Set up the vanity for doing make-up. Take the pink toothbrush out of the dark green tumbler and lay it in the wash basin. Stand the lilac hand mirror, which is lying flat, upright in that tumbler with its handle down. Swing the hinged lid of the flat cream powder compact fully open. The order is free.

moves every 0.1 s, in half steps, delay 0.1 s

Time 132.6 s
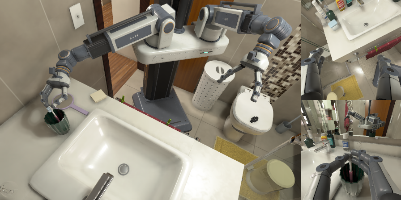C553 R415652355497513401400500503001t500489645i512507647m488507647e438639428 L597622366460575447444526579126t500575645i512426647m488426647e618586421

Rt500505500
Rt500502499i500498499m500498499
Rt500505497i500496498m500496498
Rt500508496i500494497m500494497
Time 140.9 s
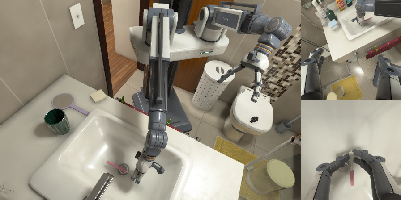C553 R507709303476592469457461418006t500489645i512512646m488513646e521647346 L597622366460575447444526579126t500575645i512426647m488426647e618586421

R500536503
R498524501
R500512500
hold
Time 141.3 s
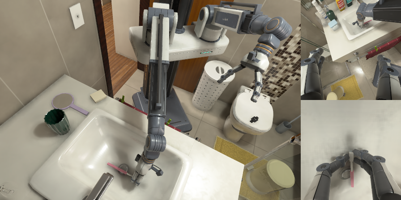C553 R507715303476592469457461419006t500489645i512512646m488513646e521652346 L597622366460575447444526579126t500575645i512426647m488426647e618586421

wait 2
Rt500504499i500497499m500496499
Rt500501500i500499500m500499500
Rt500498500i500502500m500502500
Rt500497500i500503500m500503500
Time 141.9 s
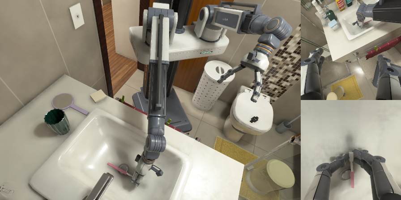C553 R507715303476592469457461419008t500488645i512513647m488513647e521652346 L597622366460575447444526579126t500575645i512426647m488426647e618586421

Rt500496500i500504500m500504500
Rt500496500i500504500m500504500
Rt500496500
Rt500497500
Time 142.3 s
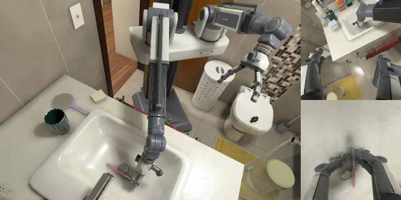C553 R507715303477592469457461419016t500484645i512517647m488517647e521652346 L597622366460575447444526579126t500575645i512426647m488426647e618586421

hold
Rt500498500
hold
hold
